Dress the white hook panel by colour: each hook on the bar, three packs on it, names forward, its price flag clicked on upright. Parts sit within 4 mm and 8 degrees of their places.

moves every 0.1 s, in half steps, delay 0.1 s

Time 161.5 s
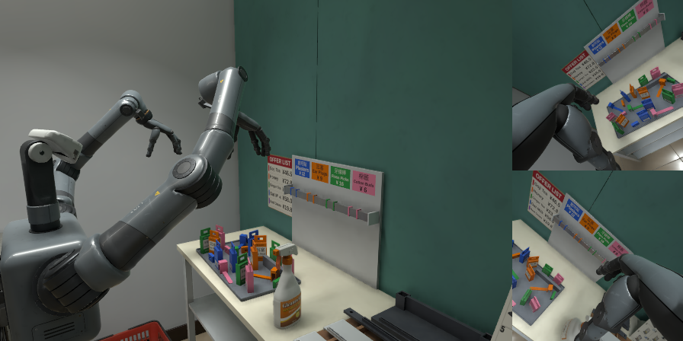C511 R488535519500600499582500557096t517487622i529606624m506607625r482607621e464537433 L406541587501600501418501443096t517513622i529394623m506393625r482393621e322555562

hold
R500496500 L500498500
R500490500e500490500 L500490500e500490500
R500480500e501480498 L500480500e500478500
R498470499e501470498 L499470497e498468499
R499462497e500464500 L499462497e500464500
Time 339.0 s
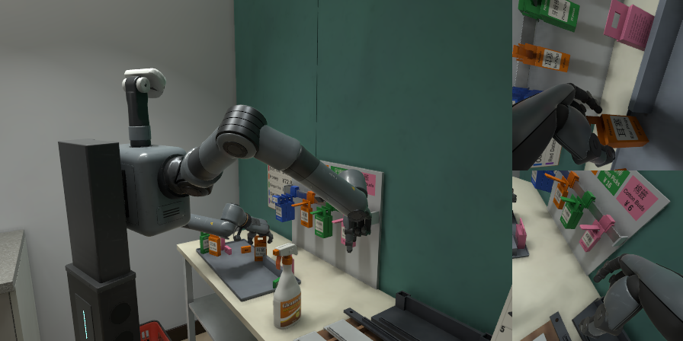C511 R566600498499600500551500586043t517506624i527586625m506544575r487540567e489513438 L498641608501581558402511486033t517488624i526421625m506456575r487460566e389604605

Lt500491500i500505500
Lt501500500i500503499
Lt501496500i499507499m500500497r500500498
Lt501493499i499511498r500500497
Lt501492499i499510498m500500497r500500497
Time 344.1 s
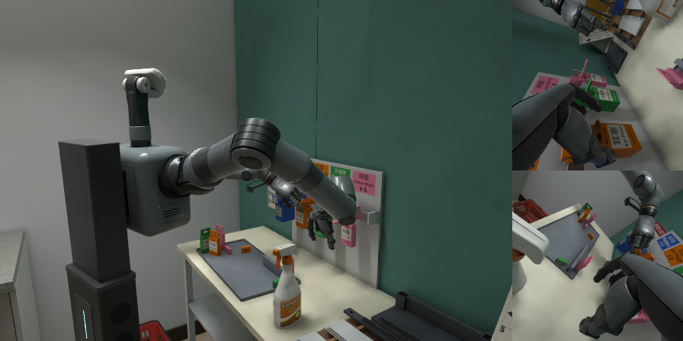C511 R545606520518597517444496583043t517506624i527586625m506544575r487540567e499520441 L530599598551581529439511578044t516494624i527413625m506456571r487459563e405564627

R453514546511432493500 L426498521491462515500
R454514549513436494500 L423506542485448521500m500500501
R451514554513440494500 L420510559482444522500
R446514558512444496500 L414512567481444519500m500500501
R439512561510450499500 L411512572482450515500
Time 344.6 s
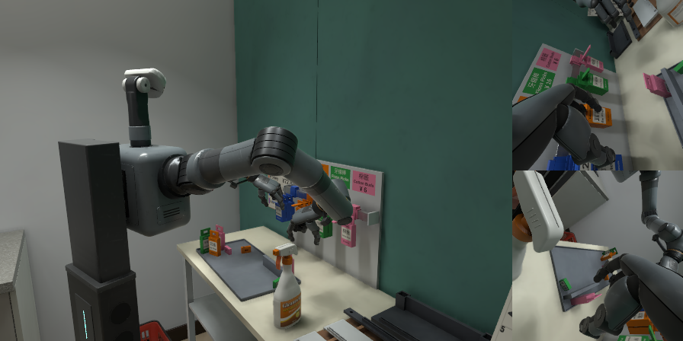C511 R531610534508592537407494536043t517506624i527586625m506544575r487540567e510526449 L508600607525591534412507546044t516494624i527413625m506456574r487460566e390569631

R436512566509456501500 L409512573484456511500
R433512571509462501500e540522553 L405510575487464511500
R429512574509466501500e539522559 L402510576488470509500
R424512578507470500500e538524565 L399510577490478505500
R419512582506474501500e535524573 L396510577492484505500
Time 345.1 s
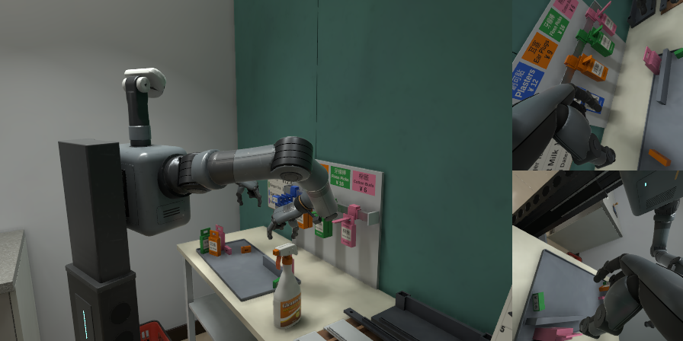C511 R513613553492589545400492498043t517506624i527586625m506544575r487540567e521533464 L482603626506596526401503512044t516494624i527413625m506456575r487460566e365567634

R416510587506478501500 L395508579495488504500
R415510589504480500500 L397508580495488501500
R415510589504482500500 L398506578495488501500
R415510589503482502500 L398506576495488504500
R416510587503482502500 L400506575495488504500e429432471
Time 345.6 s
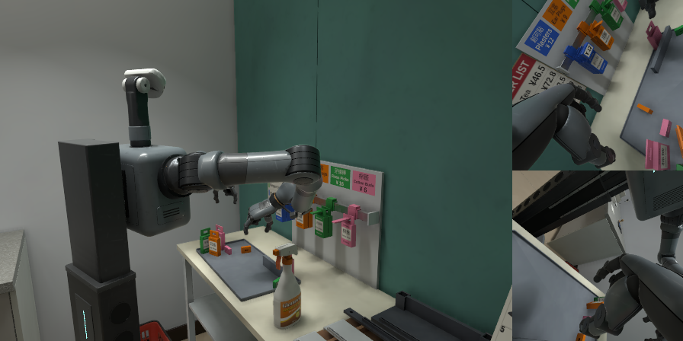C511 R490616577482587546403492477043t517506624i527586625m506544575r487540567e528541489 L454605647502598522400502500044t516494624i527413625m506456575r487460566e338555628

R415512589506482501500 L408508570495490501500e439430470
R415510589506482501500 L430504553497492501500
R415510589505482503500 L454504533
R415510589505482503500 L481500516499498502500
R416512587503482502500 L495500504
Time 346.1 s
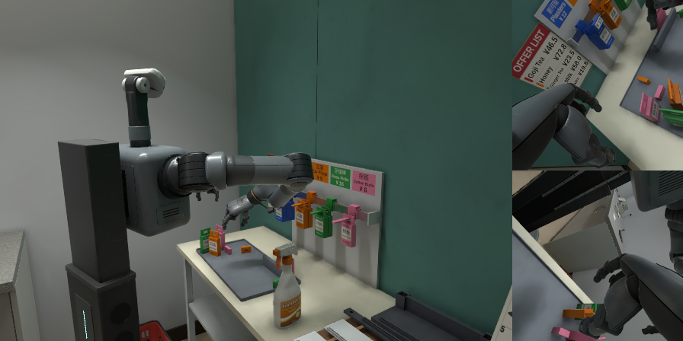C511 R466619601472585545409491460043t517506624i527586625m506544575r487540567e523550519 L435606661499598519400501493044t516494624i527413625m506456575r487460566e328543623

R415510589503482502500e444520611
R415510589505482503500e433520606
R416512587506484501500e423532596
R423516580504484500500e415532586
R449532553502490501500
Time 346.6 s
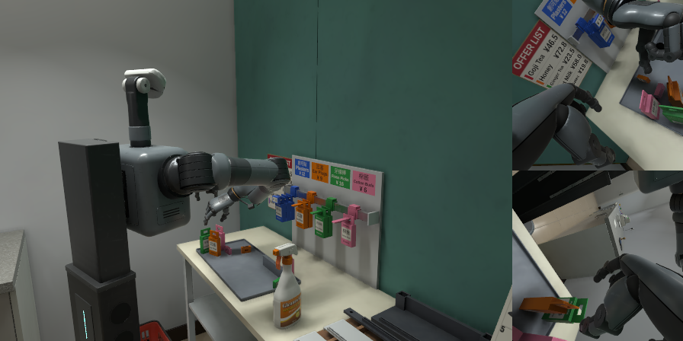C511 R443623625462583542417490445043t517506624i527586625m506544575r487540567e504557546 L435606661499598519400500493044t516494624i527413625m506456575r487460566e328543623

R477544526502496501500
R496530507
hold
R503500499
hold
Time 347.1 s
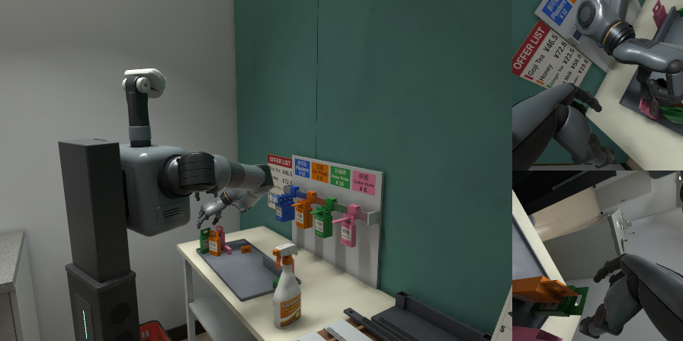C511 R438629630460582541419490442043t517506624i527586625m506544575r487540567e498562550 L435606660499598519400500493044t516494624i527413625m506456575r487460566e328543623

R500502500
R500506500
R501514498
R501526498
R500538500500498500500 L500500500
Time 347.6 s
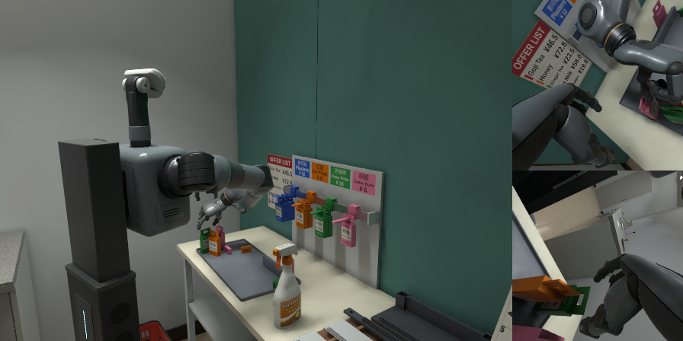C511 R438631630461582541419490442043t517506624i527586625m506544575r487540567e497564550 L435606661499598519400500493044t516494624i527413625m506456575r487460566e328543623

R498542499
R500540500t500501500i500497500
R500532500t500507500i499491500
R500518500t500510500i499488500
R498508499t500509500i499488500
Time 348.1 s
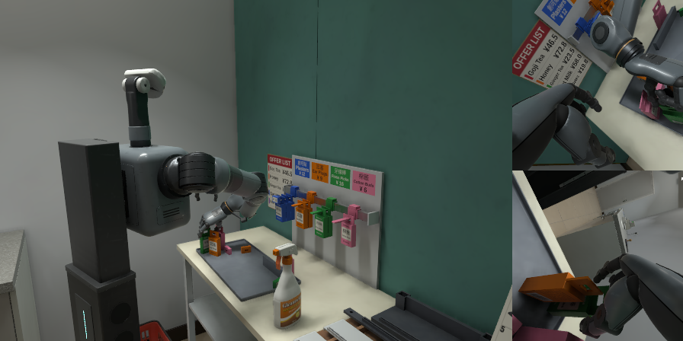C511 R438641630460582541420490441036t517509624i527580625m506544575r487540567e492570551 L435606661499598519400500493044t516494624i527413625m506456575r487460566e328543623

Rt500508500i500499500
Rt501500500i500497500
Rt501503500i499493499m500500498r500500498
Rt501506499i499488498m500500497r500500497
Rt501508499i499490498m500500497r500500497
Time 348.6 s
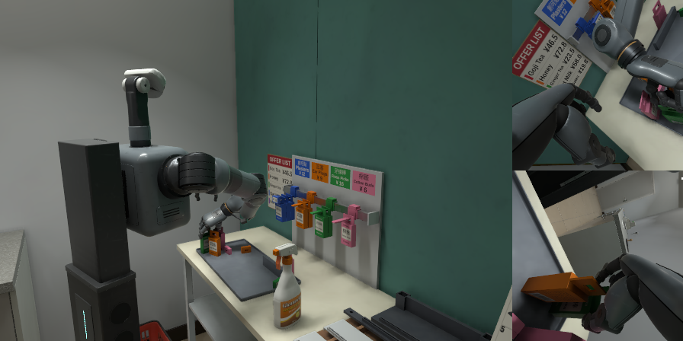C511 R438642630460582541420490441031t516512624i526576625m506544573r487540566e492570551 L435606661499598519400500493044t516494624i527413625m506456575r487460566e328543623

R502498501t501511499i499489498m500500497r500500497
R500488500t501512499m500500497r500500497
R500470500t502512499m500500497r500500497
R501442498m500500497r500500497
R500418500
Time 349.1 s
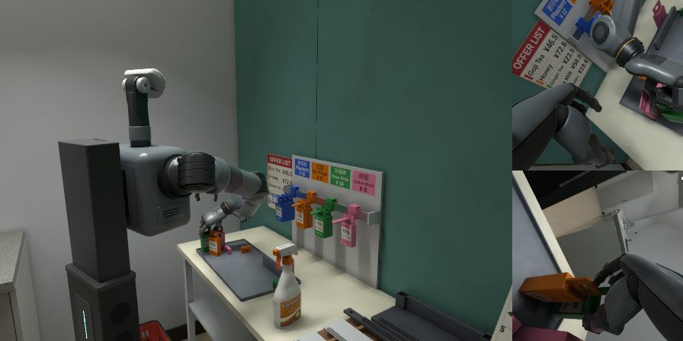C511 R438635630460582541420490441031t516512623i526575625m506544568r487540560e495566550 L435606661499598519400500493044t516494624i527413625m506456575r487460566e328543623

R500406500m500500497r500501497
R499402497
R503404495500502500500
R510412492502506501500t502511499m500501498r500501499
R523426481502512501500
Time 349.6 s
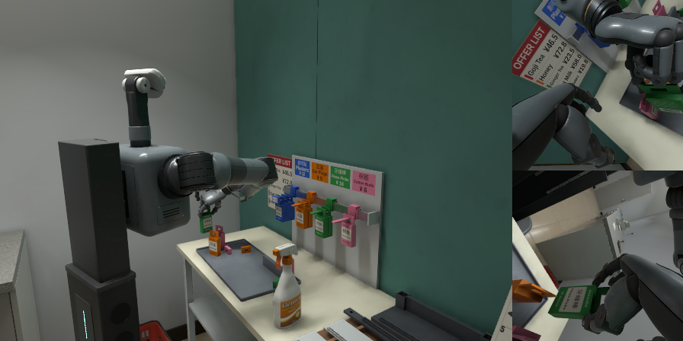C511 R439612630461582542419491443031t516512623i526575625m506544565r487541557e504551547 L435606661499598519400500493044t516494624i527413625m506456575r487460566e328543623

R539440470499520502500e553456448
R558458456499530502500e565458425
R573474446500538500500e568466403
R586490436500546500500
R594500426499552502500
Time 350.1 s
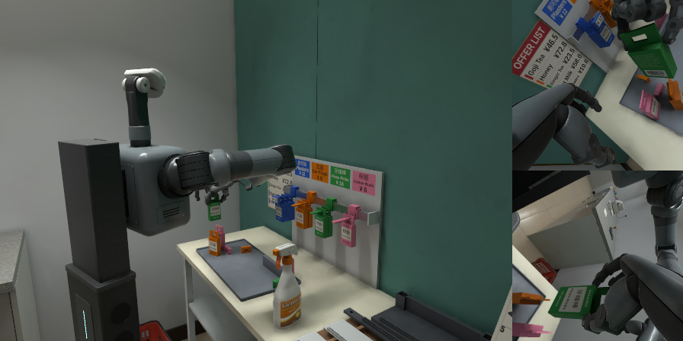C511 R453600619474582551406491466031t516512623i526575625m506545564r487542557e521541525 L435606661499598519400500493044t516494624i527413625m506456575r487460566e328543623

R598502424499554502500
R598502424500554500500
R597504426500554500500
R598504428500554500500
R599504427500554500500
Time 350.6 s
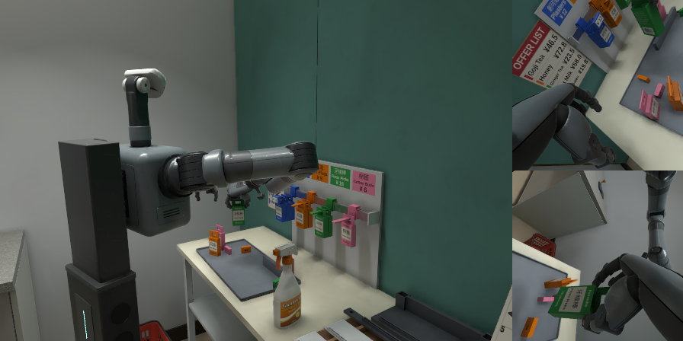C511 R481601599502582557402491517031t516512623i526575625m506545564r487542557e527535488 L435606661499598519400500493044t516494624i527413625m506456575r487460566e328543623

R600504428500556500500
R599504429499556502500
R599504429500554500500
R598504431498554499500
R598504431498554499500
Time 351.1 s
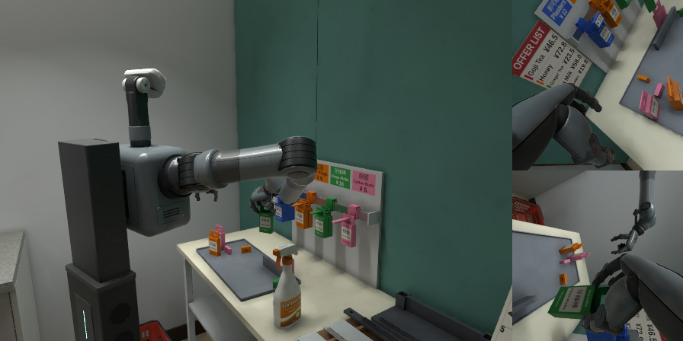C511 R508602580530582549423490563031t516512623i526575625m506545564r487542557e518529461 L435606661499598519400500493044t516494624i527413625m506456575r487460566e328543623

R599502434500554500500
R596504439500550500500
R588504463500538500500
R578502487500524500500
R558502505498512499500
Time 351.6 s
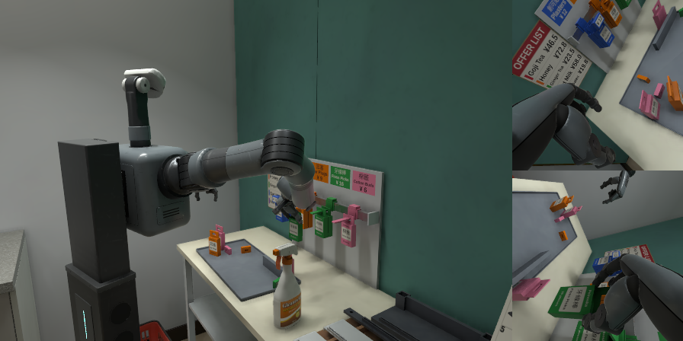C511 R536602565548582531458490590031t516512623i526575625m506545564r487542557e512526452 L435606660499598519400500493044t516494624i527413625m506456575r487460566e328543623

R537502513
R518500509
hold
hold
R500500500
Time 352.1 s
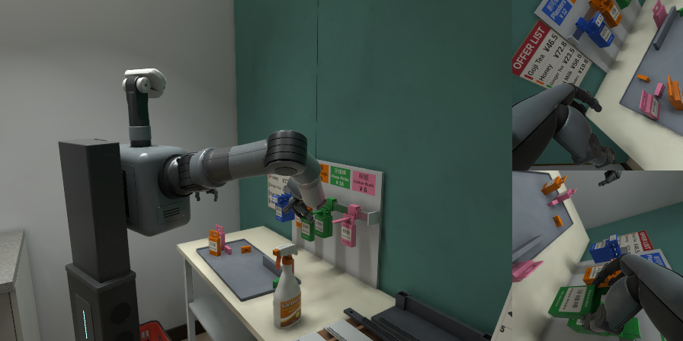C511 R541603567549582530460491591031t516512623i526575625m506545564r487542557e514527455 L435606661499598519400500493044t516494624i527413625m506456575r487460566e328543623

hold
R502500504500502500500
R506500506
R511500509500504500500
R518500513500504500500
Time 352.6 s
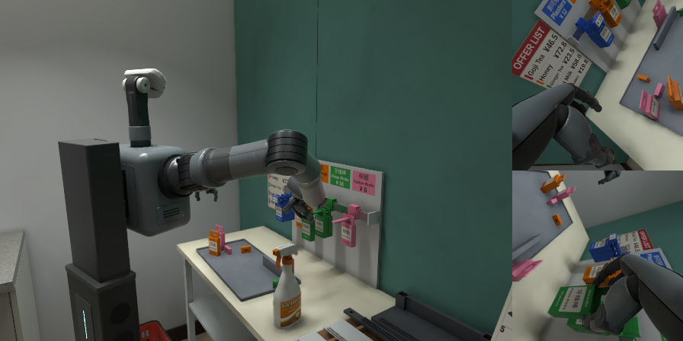C511 R542603568549582529461491592031t516512623i526575625m506545564r487542557e515526456 L435606661499598519400500493044t516494624i527413625m506456575r487460566e328543623

R528500519
R533500523500502500500
R527502517
R516502508
R506502501
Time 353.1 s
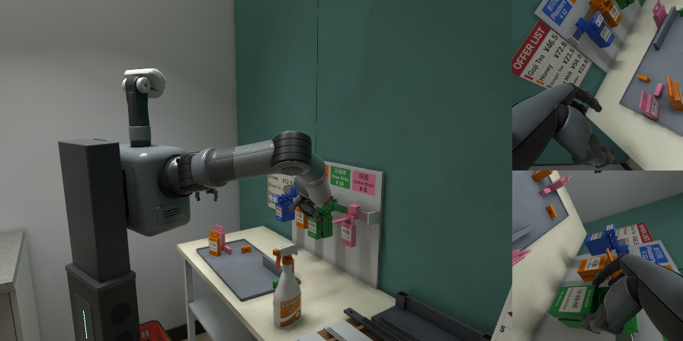C511 R549603573549582528463491592031t516512623i526575625m506545564r487542557e518528461 L435606661499598519400500493044t516494624i527413625m506456575r487460566e328543623

R500500500
hold
hold
Rt502508500i499492499r500501500
Rt501503500i500497500
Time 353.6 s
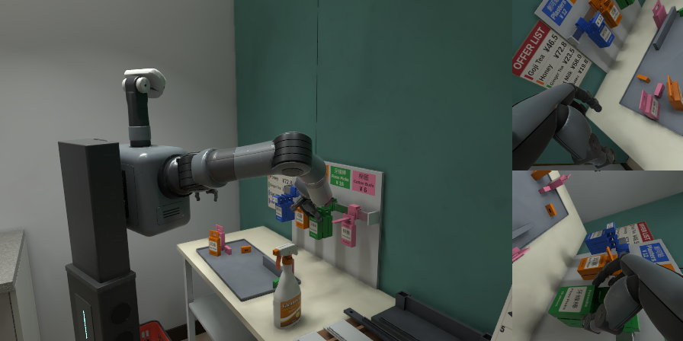C511 R549603573550582528463491592031t516512623i526575625m506545564r487542557e518528461 L435606661499598519400500493044t516494624i527413625m506456575r487460566e328543623

Rt500499500i500501500r500499500
Rt500499500i500501500r500499500
Rt500498500i500502500
Rt500498500i500502500
R498500499t500495500i501507500m500500502r500500502
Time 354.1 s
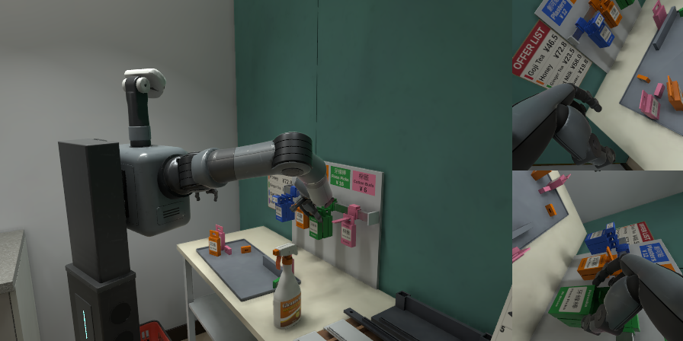C511 R549603573550582528463491592035t516510624i526578625m506545564r487542557e518528461 L435606661499598519400500493044t516494624i527413625m506456575r487460566e328543623

R490496494t500495500i501508500m500499505r500499505
R477492488t500497500m500498507r500498506
R458490484502496497500m500499507r500499506
R442492483502490497500m500500506r500500505
R445502494503486495500i500501500
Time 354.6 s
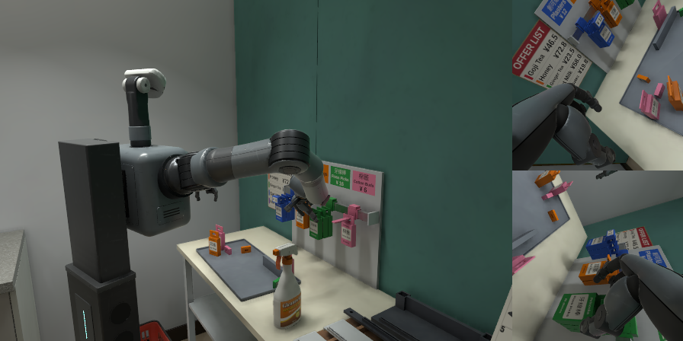C511 R541602570550581530460491591043t516505624i527586625m506543573r487540565e515526457 L435606661499598519400500493044t516494624i527413625m506456575r487460566e328543623

R457510509503484495500
R465518516503482495500t501501500r500500501
R467518520505482496500
R465518519506482494500
R457514521506486494500
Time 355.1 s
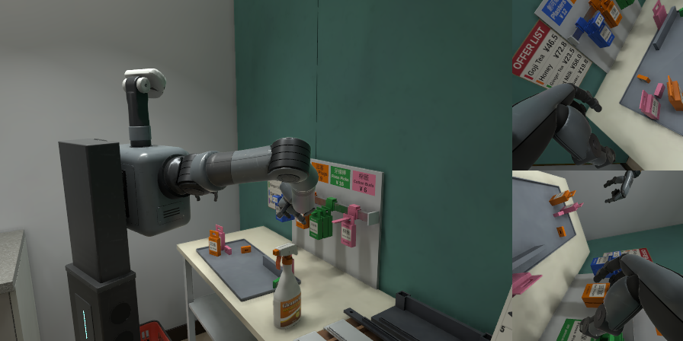C511 R530606574548577541445490583043t517506624i527586625m506544574r487540567e516533456 L435606661499598519400500493044t516494624i527413625m506456575r487460566e328543623

R441506532505490496500
R427502542502492497500e521496539
R416502549501492498500e525502548
R402506553501492498500e530510563
R394500559502492497500
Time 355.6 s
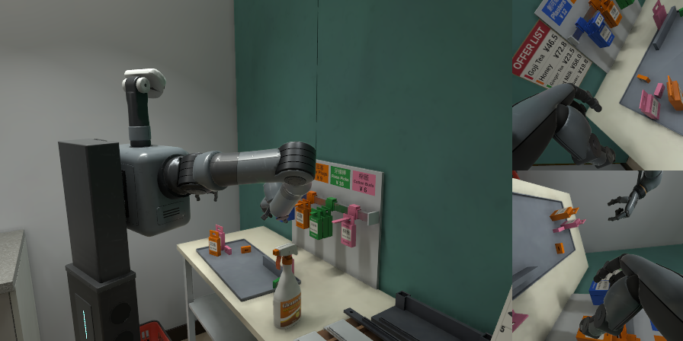C511 R507607587546574548437489577042t517506624i527586625m506544574r487540567e522535467 L435606661499598519400500493044t516494624i527413625m506456575r487460566e328543623

R391500563502492497500
R390500564504492498500
R389500563503492499500e517524611
R390500562503492499500e507518619
R390500562504492498500
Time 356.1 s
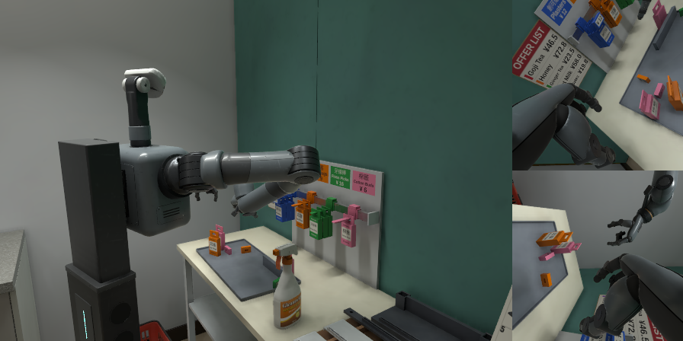C511 R480607602544573552432489573042t517506624i527586625m506544574r487540567e528540496 L435606661499598519400500493044t516494624i527413625m506456575r487460566e328543623

R391500563504492498500
R392502561504490498500
R402512553503492499500e465524607
R416522545503494499500e461530591
R435536538503494499500e464542567
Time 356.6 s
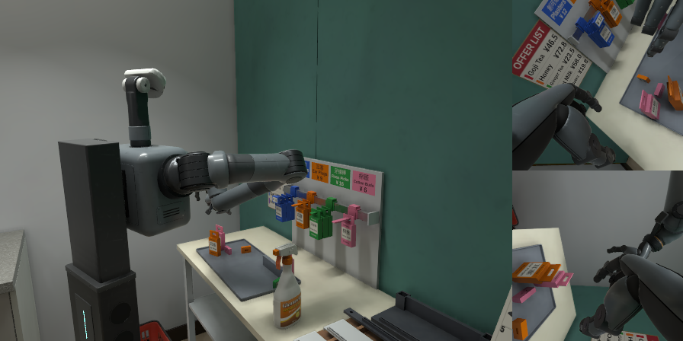C511 R454610618542570557427489568042t517506624i527586625m506544574r487540567e520548526 L435606661499598519400500493044t516494624i527413625m506456575r487460566e328543623

R453550527e470550545
R469562516501496498500e476552528
R486572508e482556510
R495568501e488550500
R498550499e493536496
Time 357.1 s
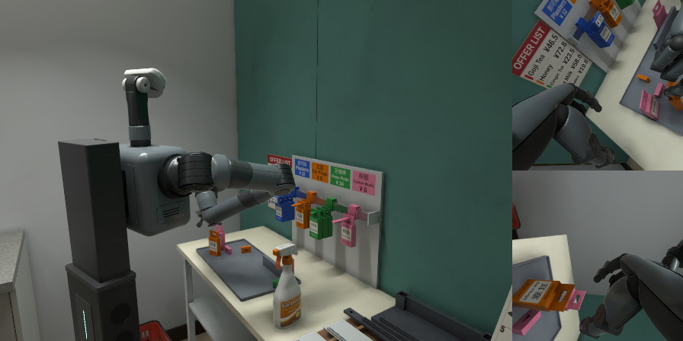C511 R446626622542570558425490566042t517506624i527586625m506544574r487540567e514562533 L435606661499598519400500493044t516494624i527413625m506456575r487460566e328543623

R501526498e499518495
R501510498e499506497
hold
R500500500
hold
R500502500
R500508500
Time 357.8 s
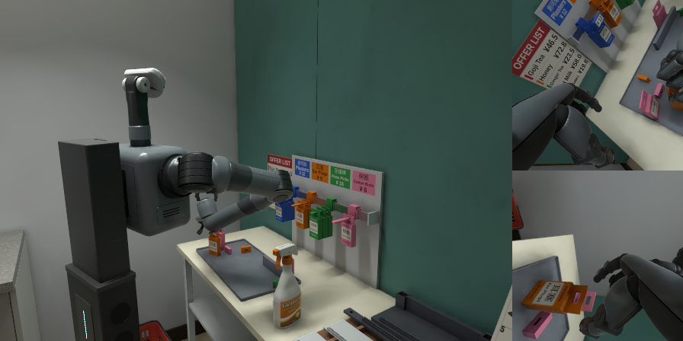C511 R446630622542570558425489566042t517506624i527586625m506544574r487540567e513564533 L435606661499598519400500493044t516494624i527413625m506456575r487460566e328543623

R500520500
R500532500
R498538499
R499542497501500503500
R501536498t500504500i500495500
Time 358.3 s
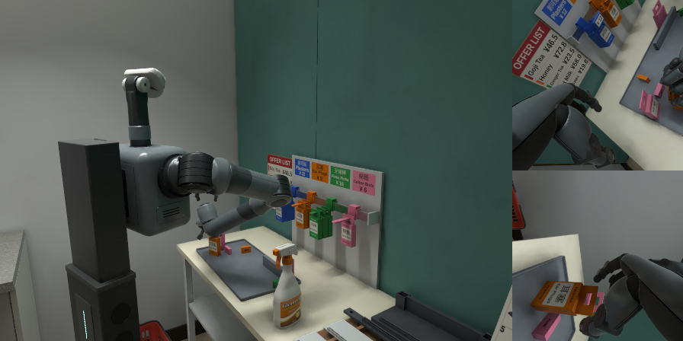C511 R446637622541570558425489566042t517506624i527586625m506544574r487540567e511571531 L435606661499598519400500493044t516494624i527413625m506456575r487460566e328543623

R500524500t500510500i499489500e495512501
R500512500t500510500i499488500
Rt500509500i499490500
Rt500498500i500499500
Rt501502500i500495499m500500499r500500499
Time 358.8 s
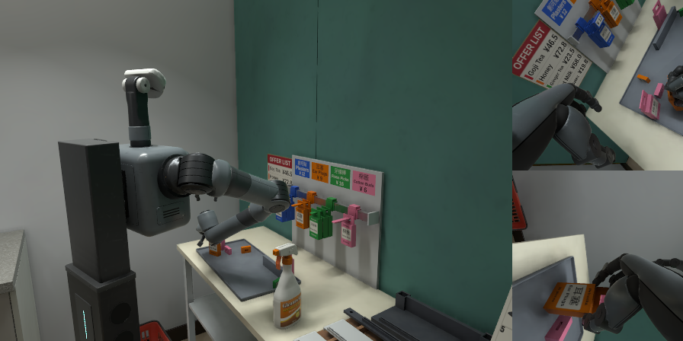C511 R446642622541570559425488566031t517513624i526577625m506544574r487540567e510573531 L435606661499598519400500493044t516494624i527413625m506456575r487460566e328543623

Rt501507499i499491498m500500497r500500497
Rt501509499
Rt501512499i499489499m500500497r500500497
R500488500m500500497r500500497
R500468500i499489498m500500497r500500497
